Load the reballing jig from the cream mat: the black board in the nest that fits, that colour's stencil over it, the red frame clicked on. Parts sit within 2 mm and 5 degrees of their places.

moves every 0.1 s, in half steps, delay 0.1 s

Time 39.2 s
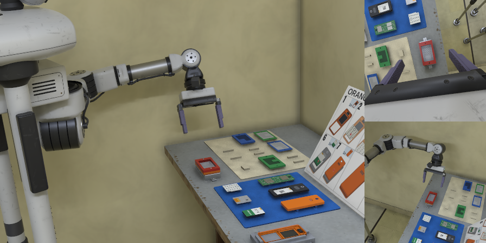C518 R511643648512589456403500474110e417600652

hold
hold
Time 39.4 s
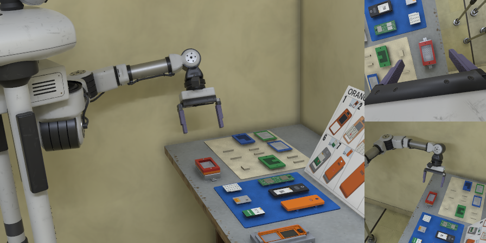C518 R511643648512589456403500474110e417600652

hold
hold
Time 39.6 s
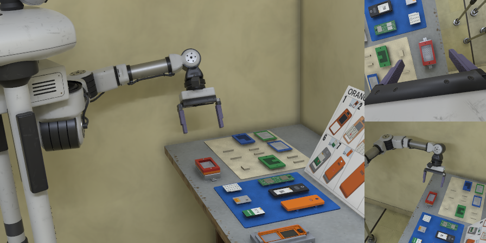C518 R511643648512589456403500474110e417600652

hold
hold
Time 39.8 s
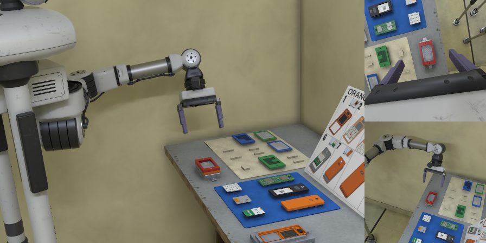C518 R511643648512589456403500474110e416600652

done
